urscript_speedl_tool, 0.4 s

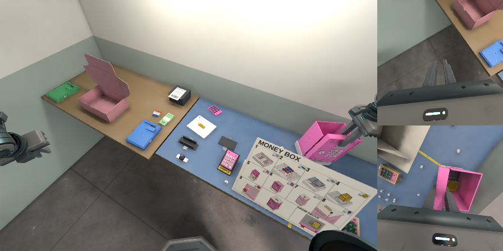R 683 642 433, -1 100 -1, 11 1 99, 25. L -549 563 330, -30 87 40, 80 0 60, 20. Base. Camera 854, 0 78 63, 100 0 0

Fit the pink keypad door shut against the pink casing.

speedl(in_tool([0.002, 0.016, 0.029, 0.00, 0.00, 0.00]), a=5) # right
rq_move(223) # right
speedl(in_tool([0.000, 0.000, 0.000, 0.00, 0.00, 0.00]), a=5) # left
rq_move(216) # left
set_base([0.000, 0.000, 0.000])
